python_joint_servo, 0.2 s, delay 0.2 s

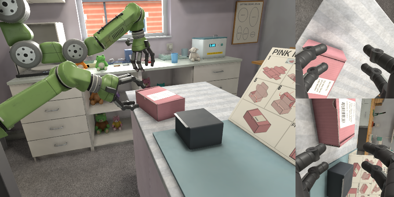R joints -43 -40 53 94 -16 -58 49, 496 54 980, 87 26 -42, 40 13 91, 60, tips 18 -38 147, 18 38 146, -18 38 147, -18 -38 147. L joints 13 6 71 46 53 -147 -96, 575 337 1029, 16 14 -98, 74 64 21, 59, tips 19 38 147, 18 -37 147, -18 -38 147, -18 38 147. Torso joints 724. Base. Camera 434 -600 1208, 15 92 -35, 98 -17 -5
right.servo_j([-0.754, -0.689, 0.932, 1.644, -0.279, -1.020, 0.852])
right.gripper.move(0.060)
right.move_thumb(0.018, -0.038, 0.147)
right.move_index(0.018, 0.038, 0.146)
right.move_middle(-0.018, 0.038, 0.147)
right.move_ring(-0.018, -0.038, 0.147)
left.servo_j([0.225, 0.105, 1.242, 0.797, 0.923, -2.559, -1.671])
left.gripper.move(0.059)
left.move_thumb(0.019, 0.038, 0.147)
left.move_index(0.018, -0.037, 0.147)
left.move_middle(-0.018, -0.038, 0.147)
left.move_ring(-0.018, 0.038, 0.147)
torso.move(0.724)
base.move(0.000, 0.000, 0.000)

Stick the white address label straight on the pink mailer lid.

finish()
